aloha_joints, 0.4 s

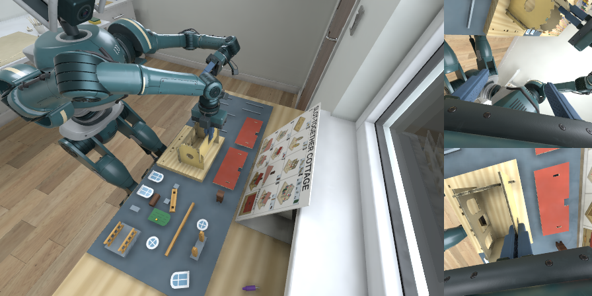R joints 120 2 -127 76 -49 68 -35, 501 0 147, 0 1 -100, 100 -1 0, 3. L joints 52 68 -42 101 142 -89 -137, 372 223 218, -29 -85 -43, 31 -51 80, 100. Torso joints 294. Base. Camera 707 -468 679, -20 62 -76, 93 37 5
[0.905, 1.187, -0.741, 1.764, 2.480, -1.561, -2.397, 0.91, 2.090, 0.042, -2.218, 1.320, -0.854, 1.187, -0.605, 0.03, 0.294, 0.000, 0.000, 0.000]

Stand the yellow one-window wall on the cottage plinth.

[0.905, 1.187, -0.741, 1.764, 2.480, -1.561, -2.397, 0.91, 2.079, 0.041, -2.222, 1.322, -0.861, 1.175, -0.602, 0.00, 0.294, 0.000, 0.000, 0.000]
